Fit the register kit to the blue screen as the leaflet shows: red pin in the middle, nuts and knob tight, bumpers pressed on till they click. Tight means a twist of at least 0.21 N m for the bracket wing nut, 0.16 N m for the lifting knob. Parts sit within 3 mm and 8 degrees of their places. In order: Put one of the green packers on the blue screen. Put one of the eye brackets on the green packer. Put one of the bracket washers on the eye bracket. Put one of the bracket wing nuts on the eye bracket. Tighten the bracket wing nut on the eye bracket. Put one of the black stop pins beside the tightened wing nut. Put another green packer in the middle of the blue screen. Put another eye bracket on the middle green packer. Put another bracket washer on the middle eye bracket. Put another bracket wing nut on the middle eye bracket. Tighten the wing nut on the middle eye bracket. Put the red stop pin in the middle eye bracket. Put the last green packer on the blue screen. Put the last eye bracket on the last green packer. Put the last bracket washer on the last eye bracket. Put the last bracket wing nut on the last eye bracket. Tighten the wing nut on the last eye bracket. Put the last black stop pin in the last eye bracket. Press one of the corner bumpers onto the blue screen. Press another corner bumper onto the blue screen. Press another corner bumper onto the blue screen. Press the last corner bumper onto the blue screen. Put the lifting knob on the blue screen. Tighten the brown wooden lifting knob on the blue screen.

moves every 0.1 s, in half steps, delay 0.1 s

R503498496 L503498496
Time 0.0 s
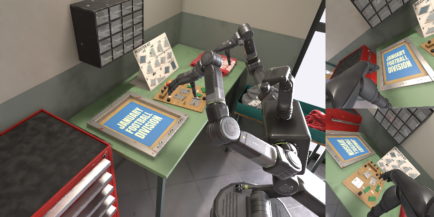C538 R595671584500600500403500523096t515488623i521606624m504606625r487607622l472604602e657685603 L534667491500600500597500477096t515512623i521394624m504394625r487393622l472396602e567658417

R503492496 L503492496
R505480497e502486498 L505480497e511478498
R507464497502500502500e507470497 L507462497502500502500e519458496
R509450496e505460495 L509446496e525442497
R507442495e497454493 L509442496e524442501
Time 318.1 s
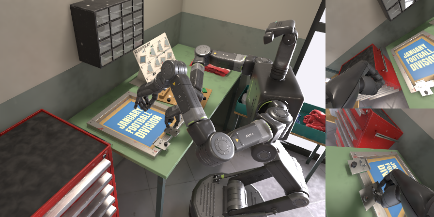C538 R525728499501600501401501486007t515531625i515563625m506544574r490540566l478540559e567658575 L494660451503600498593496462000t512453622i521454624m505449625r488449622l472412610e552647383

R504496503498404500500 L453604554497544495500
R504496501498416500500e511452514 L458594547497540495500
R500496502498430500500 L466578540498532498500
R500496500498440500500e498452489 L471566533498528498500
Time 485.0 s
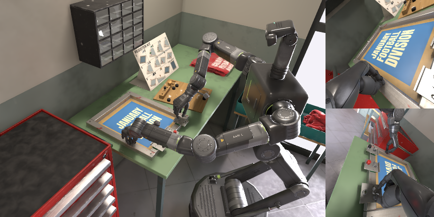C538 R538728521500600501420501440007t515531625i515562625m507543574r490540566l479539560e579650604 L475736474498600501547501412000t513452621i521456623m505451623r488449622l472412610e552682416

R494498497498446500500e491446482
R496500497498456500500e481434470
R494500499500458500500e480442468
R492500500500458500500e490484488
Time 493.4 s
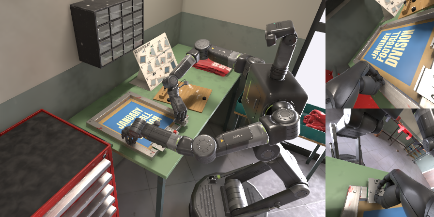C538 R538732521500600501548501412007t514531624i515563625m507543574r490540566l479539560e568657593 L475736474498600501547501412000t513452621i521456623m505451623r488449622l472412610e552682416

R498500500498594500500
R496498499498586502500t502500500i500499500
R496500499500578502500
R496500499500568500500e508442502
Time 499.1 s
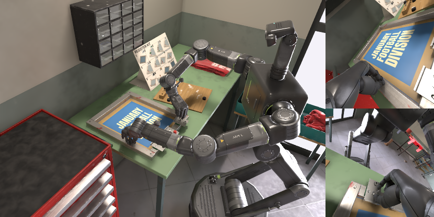C538 R538728521499600499577500436007t515531625i515562626m507543574r490540566l479539560e565655589 L475736474498600501547501412000t513451621i521456623m505451623r488449622l472412610e552682416

R498524500502494498500
R498518502500534498500e516502521
R498510502500570500500e534494545
R498502502500592500500e547488560
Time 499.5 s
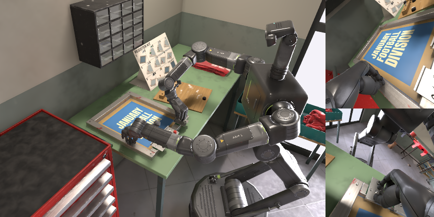C538 R538732521500600500575500434007t515531625i515562626m507543574r490540566l479539560e563658587 L475736474499600501547501411000t513452621i521456623m505451623r488449622l472412610e552682416

R498500500500600500500
R498500500500600500500
R498500500500600500500e553472551
R496500499500588502500t501501499i500500499
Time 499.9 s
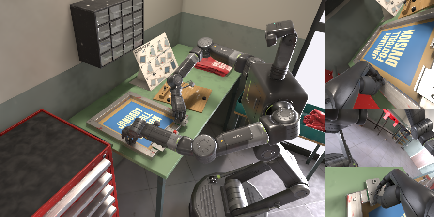C538 R538732521500600501520501402008t515530625i515563626m507543574r490540566l479539560e572655598 L475736474498600501547501412000t513451621i521456623m505451623r488449622l472412610e552682416

R496500497498572502500e525456519
R496500497498560500500
R496498499500556500500i499499500e506460501
R496500497500554498500e509488506 Le504520499
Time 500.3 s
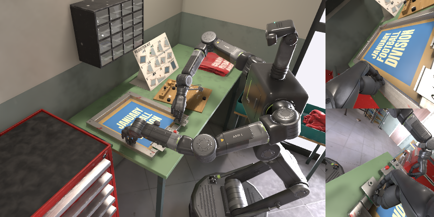C538 R538732521500600500473500404008t515530624i516563625m507543574r490540566l479539560e578648602 L475736474498600501547501412000t513452621i521456623m505451623r488449622l472412610e552682416

R498500498500554500500t500501500e517522516
R496498497500554500500e524546525
R498500500500560500500e526570523
R496502499500576500500e518580514
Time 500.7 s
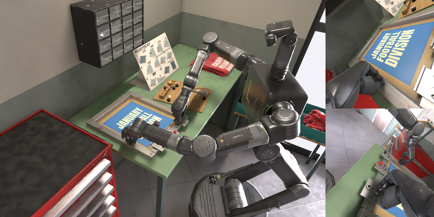C538 R538732521500600500441500419008t514530624i515563626m507543574r490540566l479539560e580649605 L475736474498600501547501412000t513452621i521456623m505451623r488449622l472412610e552683416

R494500501500592500500i500498499
R494500501500602500500t502502500
R494500499500604500500
R494500499502602500500t501501500
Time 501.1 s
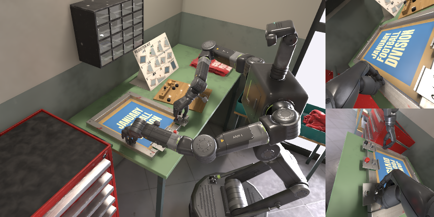C538 R538732521501600500406501466007t515531624i515563625m507543574r490540566l479539560e581663605 L475736474498600501547501412000t513451621i521456623m505451623r488449622l472412610e552682416

R494498501502586502500e444532442
R496498501502554502500
hold
hold
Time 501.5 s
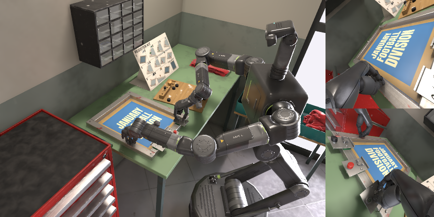C538 R538732521499600500401499513008t515530625i515562625m507543574r490540566l479539560e572669596 L475736474498600501547501412000t513451621i521456623m505451623r488449622l472412610e552683416

Ri499499500
hold
R498496502500488498500
R498490502500472498500
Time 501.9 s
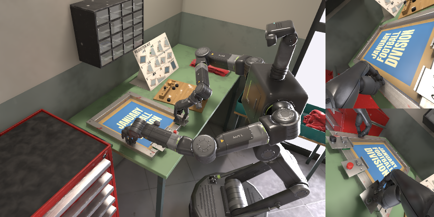C538 R538732521499600500401499513008t515530625i515562625m507543574r490540566l479539560e571670595 L475736474498600501547501412000t513451621i521456623m505451623r488449622l472412610e552683416

R498480502500458498500t501503500
R498474500500450500500t501502500
R498474500500442500500t500499500
R498478500500436500500e541462539
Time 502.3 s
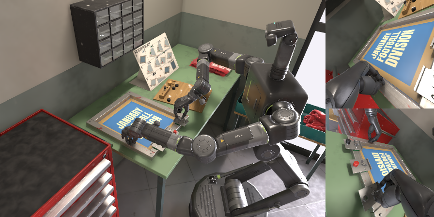C538 R538728521500600500401500485005t516533624i515562625m507543574r490540566l479539560e576666601 L475736474498600501547501412000t513451621i521456623m505451623r488449622l472412610e552683416

R496484499500450500500i500501500
R496492499498474500500
R496498497
hold
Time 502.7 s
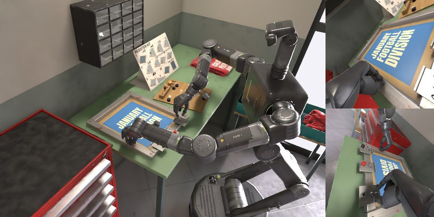C538 R538725521499600500409499459007t515531624i515562625m507543574r490540566l479539560e582660606 L475736474498600501547501412000t513451621i521456623m505451623r488449622l472412610e552682416

hold
Ri500501500
Rt499493502i500510503m499501506r500500502
Rt499478502i499525502m498509529r500499517l501497510
Rt500465500i502532500m497536547r498519546l500505533
Rt501465497i505529497m497559542r495549553l496534547
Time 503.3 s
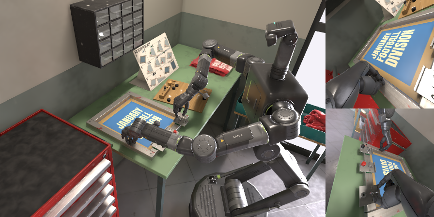C538 R538725521500600500409499459020t515523626i515573628m506544583r490539571l479538562e582660606 L475736474498600501547501412000t513451621i521456623m505451623r488449622l472412610e552682416

Ri506521497m499546523r498562536l491563533
Rm501527504r500549510l492556511
Rt500496499m501512499l497533494
Rr500510498l501511494
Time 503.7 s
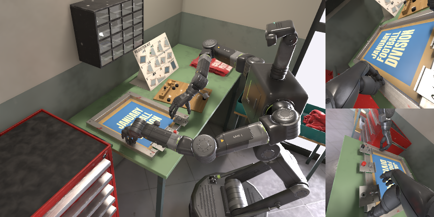C538 R538725521500600500409500459096t515489623i521605624m504598626r487597624l472592608e582661606 L475736474498600501547501412000t513451621i521456623m505451623r488449622l472412610e552682416

Rl501506497
hold
R496500497500498500500t500503501i500493501m500496500r500497500l500496502
R498502498498486498500t500508501i500488501m500491500r500491500l500490505
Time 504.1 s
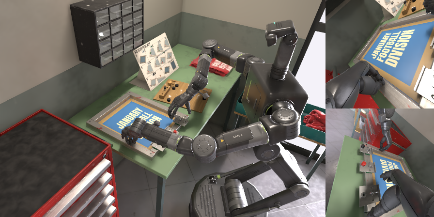C538 R538725521500600500409499459096t515488623i521605624m504606625r487606622l472603603e582660606 L475736474498600501547501412000t513451621i521456623m505451623r488449622l472412610e552682416

R501502496497472495500t500511501i500485501m500487500r500488500l500490505
R503500496493464495500t500512500i500488500m500487500r500488500l500489503
R503498496493462495500t500512500i500488500m500487500r500488500l500489501
R501498496493464495500t500513500i500488500m500488500r500488500l500488500
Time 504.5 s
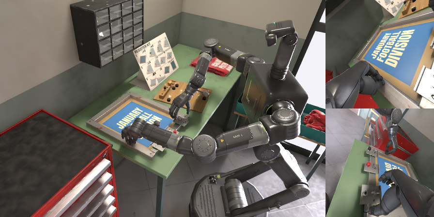C538 R539726521502600497417500444074t515501624i521588625m504591625r487593622l473588609e584659607 L475736474498600501547501412000t513451621i521456623m505451623r488449622l472412610e552682416

R501500496493464495500t500514500i500488500m500488500r500488500l500488500
R501500494493464493500t500512500i500488500m500488500r500488500l500487500
R499500496495462493500t500511500i500488500m500488500r500488500l500487500
R499500494495462493500t500510500i500488500m500488500r500488500l500493500e489484494
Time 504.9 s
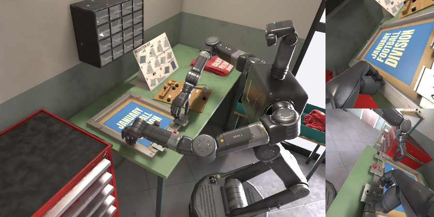C538 R540725520507600494433500425044t515516624i521573625m504576625r487577622l472572609e586657609 L475736474498600501547501412000t513451621i521456623m505451623r488449622l472412610e552682416

R499500494495464495500t500510500i500495500m500488500r500488500l500495500
R499504496497476495500t500510500i500494500m500495500r500495500
R498508498t500506500m500495500r500494500l500498500
R498512500t500504500
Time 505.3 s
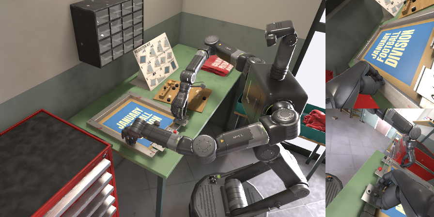C538 R540726519512599493449500414021t515528624i521564626m504564625r487566622l472565609e584655607 L475736474498600501547501412000t513451621i521456623m505451623r488449622l472412610e552683416

R498512498t500502499i500498499m500499500
Rt500510497i500494498m500497499
R496506499t500502500i500499500m500499500
R496504499t500506498i500497499m500498499
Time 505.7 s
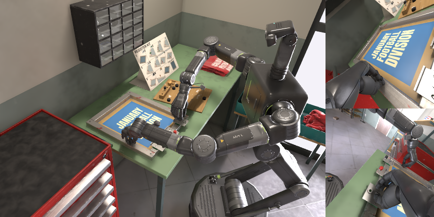C538 R541727519512599493450500414011t515534623i521559624m504561625r487562622l472565609e583656607 L475736474498600501547501412000t513451621i521456623m505451623r488449622l472412610e552683416

Rt501510497i500496499m500497499
Rt500497501i500503500m500501500
Ri500505501m500502501
hold
